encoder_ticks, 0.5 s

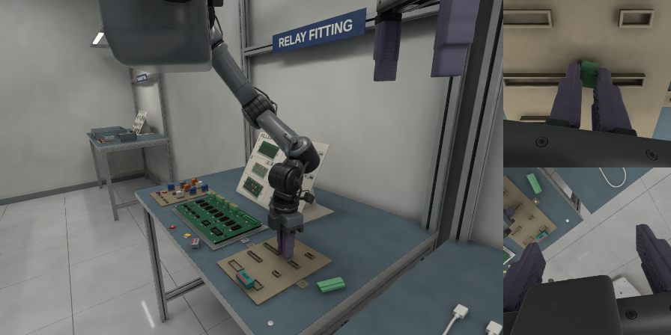R joints -9 131 7 137 -56 24 150, 329 -360 462, 0 0 -100, 0 -100 0, 94. L joints 34 4 -89 75 -66 -52 -14, 250 -53 23, 0 0 -100, 30 -95 0, 16. Torso joints 621. Base. Camera 94 -671 443, 11 95 -28, 99 -13 -4
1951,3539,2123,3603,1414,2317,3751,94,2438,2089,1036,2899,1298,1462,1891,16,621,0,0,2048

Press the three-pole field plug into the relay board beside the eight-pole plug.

1950,3539,2123,3603,1414,2317,3751,94,2530,2174,1005,2987,1262,1545,1670,0,621,0,0,2048
